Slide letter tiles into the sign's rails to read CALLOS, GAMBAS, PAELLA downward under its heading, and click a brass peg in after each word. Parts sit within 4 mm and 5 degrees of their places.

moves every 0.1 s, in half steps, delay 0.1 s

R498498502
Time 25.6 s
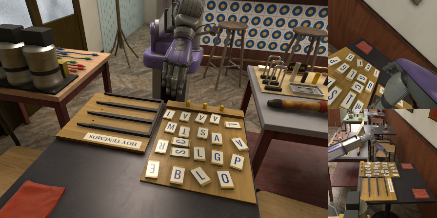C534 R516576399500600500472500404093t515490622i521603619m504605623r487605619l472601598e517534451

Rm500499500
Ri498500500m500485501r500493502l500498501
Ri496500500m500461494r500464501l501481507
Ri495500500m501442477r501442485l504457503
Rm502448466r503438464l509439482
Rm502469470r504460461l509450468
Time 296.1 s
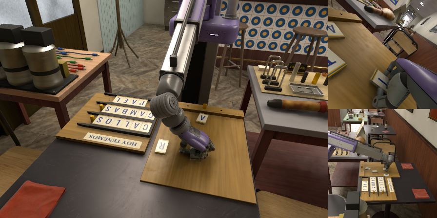C534 R530633377500600500599500488017t517523605i517574605m507536587r492531578l482532571e508574400

Rt499500500i501497500m500500499r500500498l501500499
Rt500501499m500498496r500499496l501499496
Ri500496499
R498502502t500502499m500498496r500499496l501499496
Ri500496500m500498496r500499496l501499496
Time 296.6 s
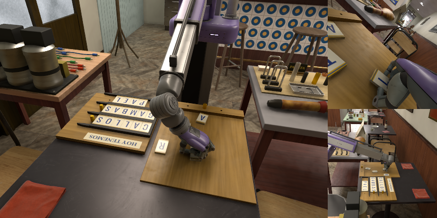C534 R530633377500600500599500488016t517524604i517574604m507535584r492530576l482531567e508574400

R498500502m500498496r500499496
Rt500502500m500499496r500499496l501500497
Rm500500497r500499496
Rm500500497l501501498
R498500502t501503499r500500497
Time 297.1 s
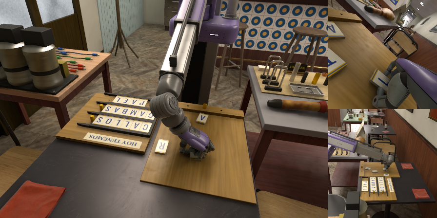C534 R530633377500600500599500488014t517524604i517573605m507533578r492529571l483531562e508574400

R498492502
R498484502
R497476504
R495470505500504500500
R484462509500514500500
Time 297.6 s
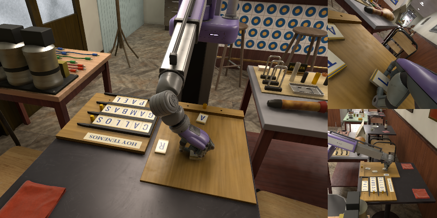C534 R530630377500600500599500488014t517524604i517573605m507533576r492529569l483531561e508572401

R471458514500524500500
R457464520500532500500
R452472523500536500500
R448482524500540500500
R448488524500542500500
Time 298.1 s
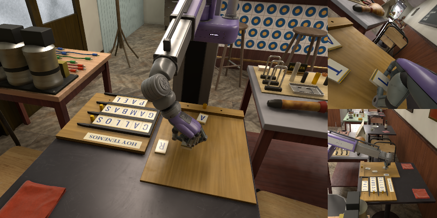C534 R522622381500600500594500467014t517524604i517573605m507533576r492529569l483531561e502564410

R450494525500542500500
R450496525498540500500
R450496527498540500500
R450498527500540502500
R452498527500540502500
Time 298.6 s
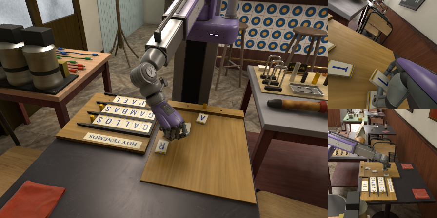C534 R509620387500600500576499435014t517524604i517573605m507533576r492529569l483531561e494563425

R452498527500540502500
R452498527500540500500t500503500i501496499m500500499r499500498
R451498529500540500500
R453498529500540500500
R451498531500542502500
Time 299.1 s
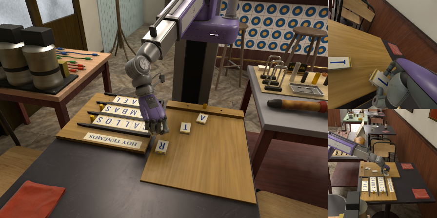C534 R496620394500600500547500412014t517524605i517573605m507533576r492529569l483531561e490562438

R453498531500542502500
R453498531500540502500
R455498532500540500500
R455498532500540500500
R454498534500540500500
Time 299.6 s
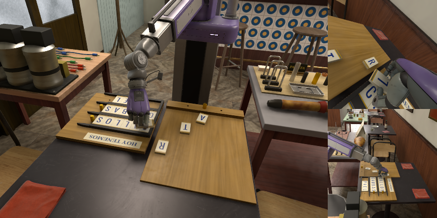C534 R484620401500600500512500401014t517524605i517572605m507533576r492529568l483531561e489562449

R456498536500540502500
R458498536502540502500
R458498536502540502500
R456498538500540500500
R457500540500540500500
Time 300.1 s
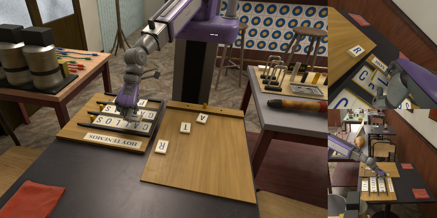C534 R472620410500600500476500403014t517524605i517572605m507533576r492529568l483531561e488561458

R457500540500540502500
R459498541502542502500
R459498543502542500500
R459498543502540500500
R459500543502540502500
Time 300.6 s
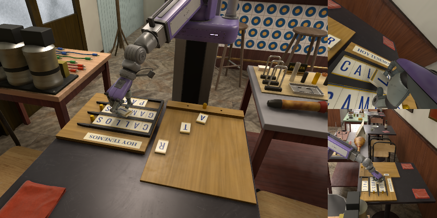C534 R462620421500600499442500418014t517524605i517572605m507533576r492529568l483531561e488561465

R458500545502542502500
R460500545500542500500
R460500547500540500500
R460498547502540500500
R461498549502542500500
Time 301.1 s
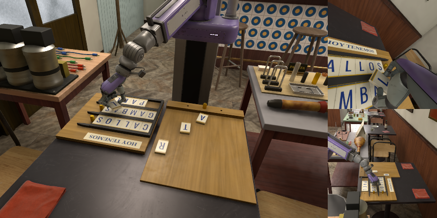C534 R451620432500600499417499444014t517524605i517572605m507533576r492529568l483531561e486561470

R462498547502542500500
R461500549502542500500
R461500549502540500500
R461500549502542500500
R461502551502542500500
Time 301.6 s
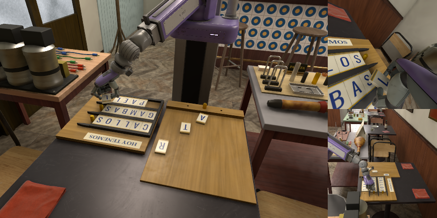C534 R441620444500600499403500478014t517524605i517572605m507533576r492529568l483531561e482561472

R463506550502540500500
R466514548502538500500
R467518544502536500500
R475522534502528500500
R483522521502518500500
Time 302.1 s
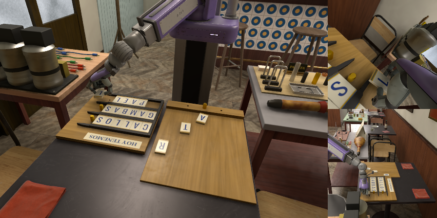C534 R432623457500600499401500513014t517524605i517572605m507533576r492529568l483531561e476563474

R494514509
R499506504
hold
hold
R502506500
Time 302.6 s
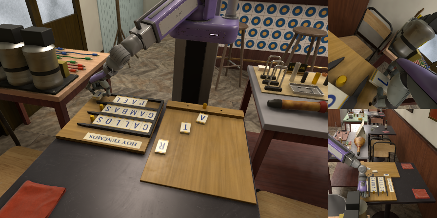C534 R430626459500600500402500521014t517524605i517572605m507533576r492529568l483531561e474566474

R502516500
R502518500
R500514500t499502499i500497499r500500499
R502506498t500501500i500499500
R506500499t500499500i500501500r499500500l499500500
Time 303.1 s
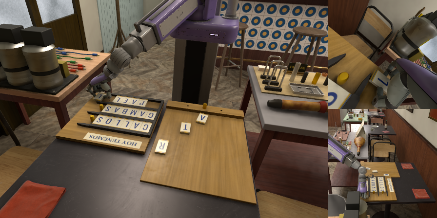C534 R430629459500600500402500520014t517524605i517572605m507533576r492529568l483531561e474569474

R513498498r499500500l499500500
R515498497500500498500t500499500i500501500r500500499l501500500
R519496496500500492500i500501500r501500500l501500500
R521494496497500483500t500497501i500503500
R523492497496500479500t500498501
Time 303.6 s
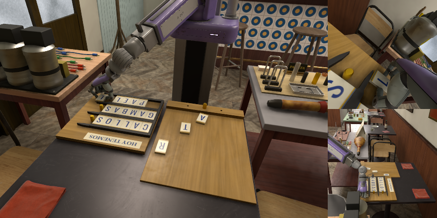C534 R433629458502600500402502520016t517522605i517574605m507533576r492529569l483531560e476568473

R526492495494502478500
R545494491497502485500
R564498486
R572500486
R564500488
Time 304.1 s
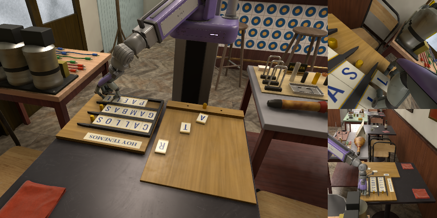C534 R444628456516599497404516521020t517520606i517577605m507533576r492529569l483531560e479564473

R538500491
R515498497i500499499
hold
Ri500498499
R500498500
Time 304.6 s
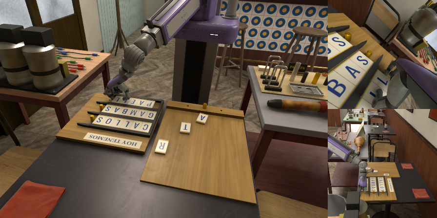C534 R453628454516599497404516521020t517520606i517577605m507533576r492529569l483531560e487564472

R501484496i500499500
R505470487
R513466458500502502500i500500501m500501503r499500502l500500502
R523472427m500502507r499500503l500500505
R529480406501502504500m500502508l500500504
